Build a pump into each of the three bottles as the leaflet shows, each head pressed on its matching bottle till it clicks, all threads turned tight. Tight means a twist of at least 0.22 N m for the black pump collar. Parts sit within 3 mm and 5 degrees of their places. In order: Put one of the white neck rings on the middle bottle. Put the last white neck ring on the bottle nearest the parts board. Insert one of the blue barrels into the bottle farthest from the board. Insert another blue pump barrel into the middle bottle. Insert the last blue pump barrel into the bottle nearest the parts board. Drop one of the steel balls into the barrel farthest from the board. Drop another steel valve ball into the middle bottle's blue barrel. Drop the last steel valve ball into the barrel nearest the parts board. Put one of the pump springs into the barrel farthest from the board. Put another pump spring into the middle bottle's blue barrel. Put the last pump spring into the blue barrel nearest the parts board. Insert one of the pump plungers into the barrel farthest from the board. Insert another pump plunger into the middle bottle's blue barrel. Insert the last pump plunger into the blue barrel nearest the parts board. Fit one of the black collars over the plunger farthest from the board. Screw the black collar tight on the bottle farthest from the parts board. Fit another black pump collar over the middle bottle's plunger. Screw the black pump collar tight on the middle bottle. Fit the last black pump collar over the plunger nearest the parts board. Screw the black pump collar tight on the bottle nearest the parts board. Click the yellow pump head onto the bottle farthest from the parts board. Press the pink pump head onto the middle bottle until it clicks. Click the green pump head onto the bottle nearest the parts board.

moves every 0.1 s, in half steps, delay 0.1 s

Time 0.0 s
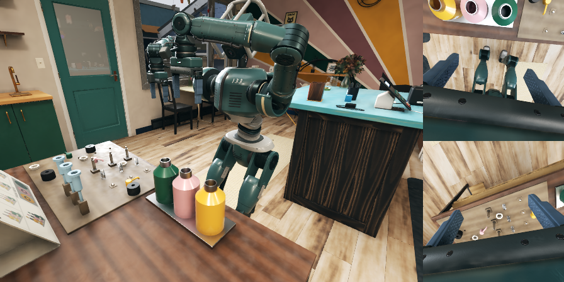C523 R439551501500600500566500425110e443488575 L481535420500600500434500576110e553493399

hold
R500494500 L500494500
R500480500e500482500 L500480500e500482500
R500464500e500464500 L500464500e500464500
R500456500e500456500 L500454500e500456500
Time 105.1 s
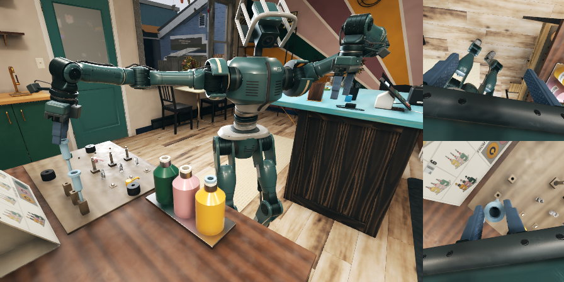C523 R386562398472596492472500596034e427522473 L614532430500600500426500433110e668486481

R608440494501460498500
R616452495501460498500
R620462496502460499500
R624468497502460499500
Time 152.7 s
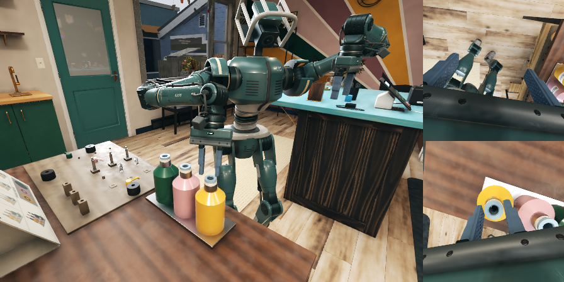C523 R502576373495596471402500518034e447535438 L614532430500600500426500433110e668486481

R403470555504532499500
R391486566504534499500
R389500572505536497500
R393508575505536497500
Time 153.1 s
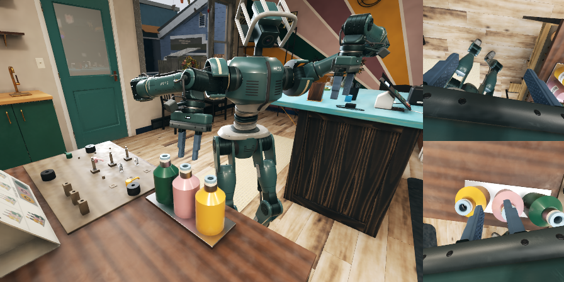C523 R484569384490596475408500538034e436530451 L614532430500600500426500433110e668486481

R397512580504536499500
R400516585504536499500e465462611
R406520587505534497500
R410524588506534495500
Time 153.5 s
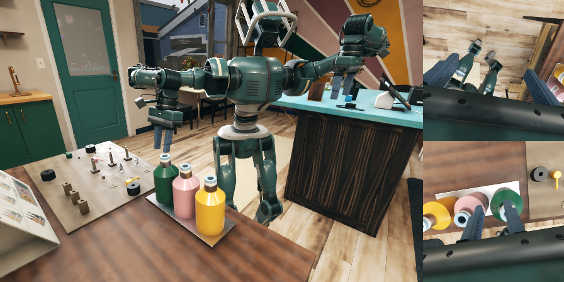C523 R461572401486597482421500562034e427521475 L614532430500600500426500433110e668486481

R410528592505536497500
R416530594503536497500
R421534598503534497500e515466605
R423536600503534497500e520478594
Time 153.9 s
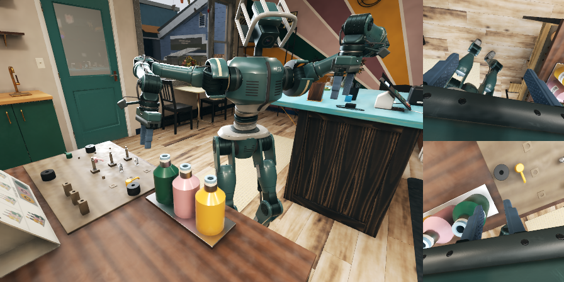C523 R442578421485598488440500580034e426512499 L614532430500600500426500433110e668486481

R426540601503536497500
R433544601503536497500
R436552604503536497500
R441556601501534496500e528496562
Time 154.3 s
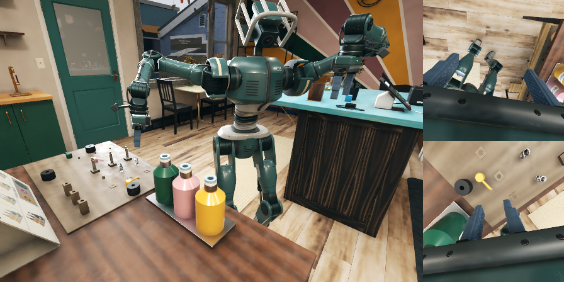C523 R427587443486599494463500593034e432507518 L614532430500600500426500433110e668486481

R449562596501534496500e523506550
R458570586501532496500e516512538
R468566566501526496500
R481554542501520496500
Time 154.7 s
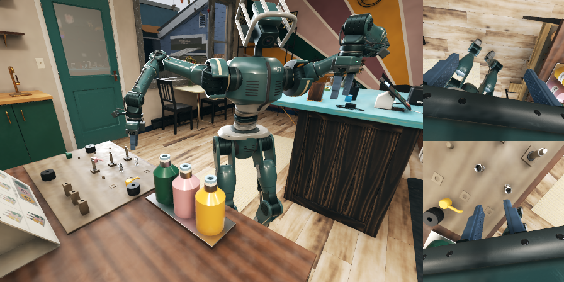C523 R416601463489599498488500599034e437508529 L614532430500600500426500433110e668486481

R492536521501512498500
R496516507
hold
hold
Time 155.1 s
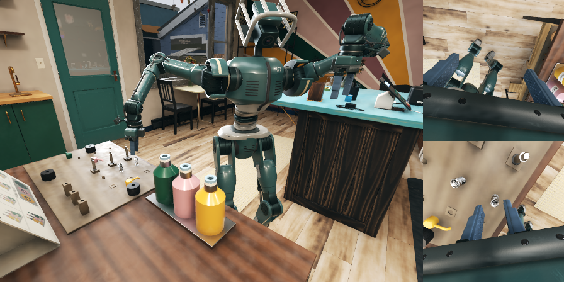C523 R413609469490600500498500600034e436510529 L614532430500600500426500433110e668486481

hold
R500512500500500500494
R501526502
R500532500
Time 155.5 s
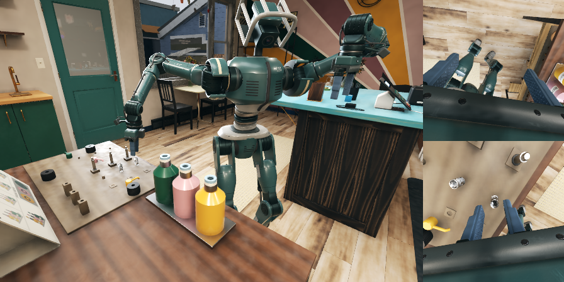C523 R413611470490600500498500600029e436510529 L614532430500600500426500433110e668486481

R500530500
R500524500
R500518500
R500510500
